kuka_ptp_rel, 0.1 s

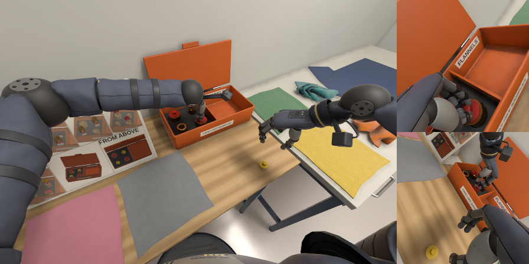R joints 78 93 -77 131 100 -53 -15, 383 -290 984, 0 0 -100, 64 77 0, 47, tips 15 16 125, 24 78 126, 6 78 126, -10 40 66, -21 39 60. L joints 93 9 -102 89 54 -66 83, 578 -83 941, 2 -7 -100, -99 17 -3, 0, tips 16 -34 125, 24 -56 126, 5 -41 122, -10 -43 56, -22 -42 51. Torso joints 677. Base. Head -8 50. Camera 126 -11 1384, 64 -9 -77, -14 -99 0

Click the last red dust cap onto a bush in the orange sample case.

R: GRIP(46.8)
L: PTP_REL {A1 -0.13, A2 -0.03, A3 -0.06, A4 -0.10, A5 -0.11, A6 0.09, A7 0.01}
